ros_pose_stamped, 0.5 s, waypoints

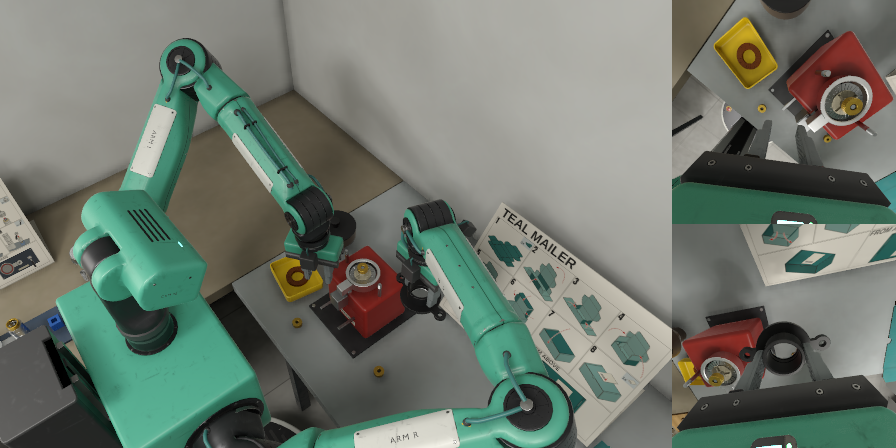R 533 -110 200, -1 -1 -100, 0 -100 1, 55. L 397 63 179, 1 -1 -100, 59 -81 1, 36. Base. Camera 62 -536 1142, 36 55 -76, 80 -59 -5
right_pose: {position: {x: 0.5325, y: -0.1098, z: 0.1996}, orientation: {x: 1.000, y: 0.001, z: -0.004, w: 0.003}}
right_gripper: {position: 0.0552}
left_pose: {position: {x: 0.3974, y: 0.0630, z: 0.1791}, orientation: {x: 0.951, y: 0.310, z: 0.005, w: 0.005}}
left_gripper: {position: 0.0355}
base: {forward: 0.0000, left: 0.0000, turn_left: 0.000}

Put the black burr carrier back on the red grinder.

right_pose: {position: {x: 0.4986, y: -0.0041, z: 0.2196}, orientation: {x: 1.000, y: -0.003, z: 0.001, w: -0.001}}
right_gripper: {position: 0.0454}
left_pose: {position: {x: 0.3402, y: 0.0866, z: 0.0791}, orientation: {x: 0.953, y: 0.303, z: 0.004, w: 0.002}}
base: {forward: 0.0001, left: 0.0003, turn_left: 0.000}
